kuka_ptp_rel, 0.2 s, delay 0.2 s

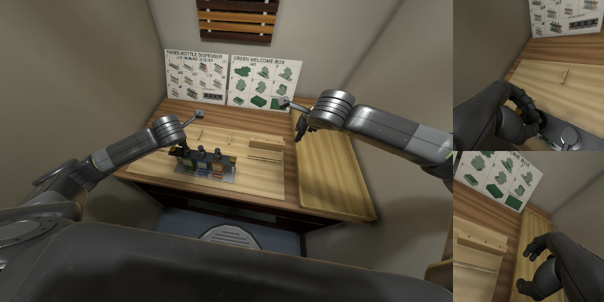R joints 77 48 -79 120 -135 93 -95, 464 -196 272, 1 0 -100, 95 -31 1, 40, tips 14 19 124, 24 74 125, 6 74 125, -10 40 66, -21 39 59. L joints 38 47 -49 128 24 -110 102, 406 239 199, 8 -13 -99, -68 -74 4, 21, tips 15 -28 124, 24 -64 126, 6 -63 125, -9 -40 58, -22 -40 53. Torso joints 369. Base. Camera 64 11 690, 56 8 -82, 15 -99 0

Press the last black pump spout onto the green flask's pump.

R: GRIP(39.9)
L: GRIP(28.3)
L: SET_ring({ring_x -0.5, ring_y 0.7, ring_z 1.7})
L: SET_little({little_x 0.4, little_y 0.7, little_z 2.3})
